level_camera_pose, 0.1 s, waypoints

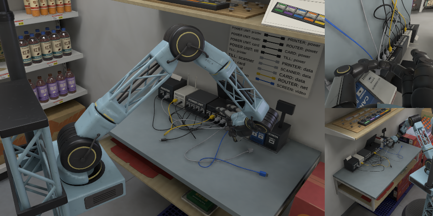R 338 750 1163, -28 60 75, -23 -80 56, 0, tips 0 -13 158, 30 95 176, 0 8 160, -30 97 176. Base. Camera 851, 1 49 87, 100 -2 0
R585687541472560575477420556000t500500500i500500500m500500500r500500500 B500500500

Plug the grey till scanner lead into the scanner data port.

R596696543452551571462415535000t500510494i500500499m500483489
